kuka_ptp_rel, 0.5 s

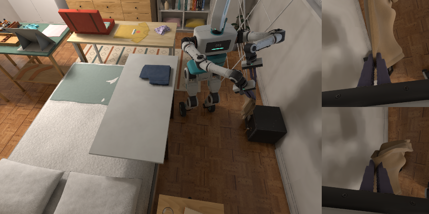R joints 97 -2 -70 27 -75 77 57, 660 79 1084, 16 64 -75, -41 -65 -64, 7. L joints 119 27 -97 98 -89 101 40, 507 162 1085, 35 29 -89, -39 -82 -42, 7. Torso joints 335. Base. Camera 1332 -632 2039, -60 6 -80, 16 99 -4

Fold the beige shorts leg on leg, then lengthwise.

R: PTP_REL {A1 -0.09, A2 0.49, A3 -0.06, A4 0.95, A5 -0.05, A6 -0.07, A7 0.45}
R: GRIP(5.4)
L: PTP_REL {A1 0.01, A2 -0.07, A3 0.04, A4 -0.07, A5 0.02, A6 0.01, A7 0.02}
L: GRIP(5.7)
SET_base({forward -66.8, left -0.1, turn_left -0.04})
